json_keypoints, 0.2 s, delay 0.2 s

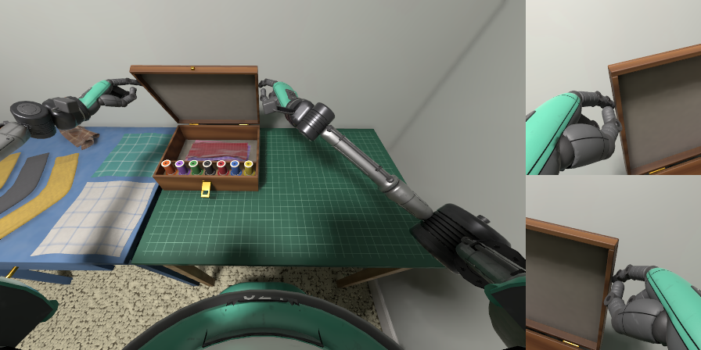R 609 -3 249, 51 51 -69, 82 -3 58, 0, tips 33 78 94, 28 109 121, 5 40 64, -10 38 59, -22 38 55. L 614 382 251, 51 -51 -69, -81 -2 -58, 0, tips 32 -78 94, 28 -109 122, 5 -40 64, -10 -38 59, -22 -38 55. Base. Head 0 48. Camera 109 1 546, 61 0 -79, 0 -100 0
{"right": {"points": [547.5, -64.1, 332.4, 600.4, -2.8, 243.3, 616.8, -3.4, 254.8], "thumb": [33.1, 77.8, 94.0], "index": [28.4, 109.1, 121.2], "middle": [5.3, 40.5, 63.7], "ring": [-9.8, 37.7, 58.5], "little": [-22.2, 37.6, 54.7]}, "left": {"points": [552.1, 443.1, 333.9, 605.4, 381.6, 245.2, 621.7, 382.1, 256.8], "thumb": [32.4, -77.8, 94.2], "index": [27.9, -108.9, 122.1], "middle": [5.4, -39.9, 64.2], "ring": [-9.8, -37.6, 59.0], "little": [-21.8, -37.6, 54.6]}, "base": [0.0, 0.0, 0.000], "head": [0.000, 0.839]}

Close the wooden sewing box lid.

{"right": {"points": [539.9, -61.0, 329.5, 591.4, 0.7, 239.8, 607.7, 0.6, 251.4], "thumb": [33.3, 77.9, 94.8], "index": [36.4, 104.1, 123.3], "middle": [5.3, 40.5, 63.6], "ring": [-9.8, 37.9, 58.4], "little": [-22.0, 37.6, 54.7]}, "left": {"points": [547.1, 437.2, 330.7, 598.1, 375.6, 240.6, 614.4, 375.4, 252.2], "thumb": [33.1, -78.4, 94.9], "index": [38.0, -107.0, 122.1], "middle": [5.5, -39.9, 64.1], "ring": [-10.3, -37.5, 58.5], "little": [-21.9, -37.3, 55.0]}}
